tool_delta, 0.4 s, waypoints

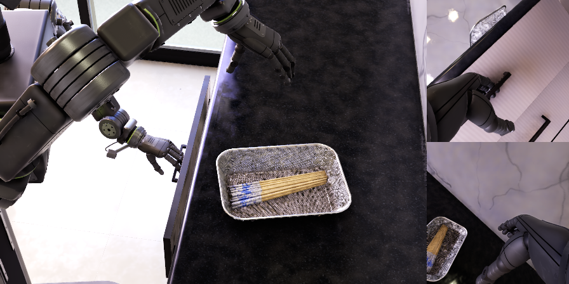R 89 703 865, -1 100 0, 99 1 -12, 81, tips 13 -10 103, 18 89 104, 3 90 105, -11 90 102, -24 88 86. L -102 1311 1173, 45 87 -19, -80 49 34, 57, tips 13 -6 105, 17 -77 105, 3 -74 105, -10 -74 102, -23 -74 92. Base. Camera 1362, 1 71 70, 100 -1 0

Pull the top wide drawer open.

R500500500 L511542482499500500498t500500500i500505500m500500500r500500500l500497500 B500500500
